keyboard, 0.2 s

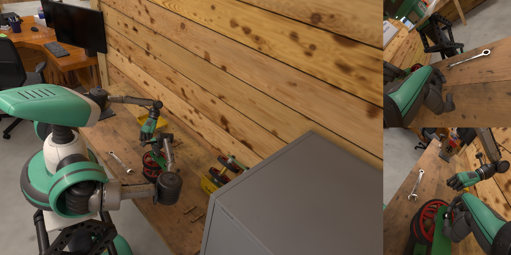R -116 1042 1084, -1 100 0, -39 0 92, 6, tips 15 31 108, 18 60 109, 7 45 62, -10 42 56, -22 42 51. L -189 1096 1263, -1 100 1, 43 0 90, 17, tips 17 -24 107, 17 -70 108, 7 -43 74, -10 -40 66, -21 -39 60. Base. Camera 1218, 5 62 79, 100 -7 0

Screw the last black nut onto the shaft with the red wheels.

R> x6
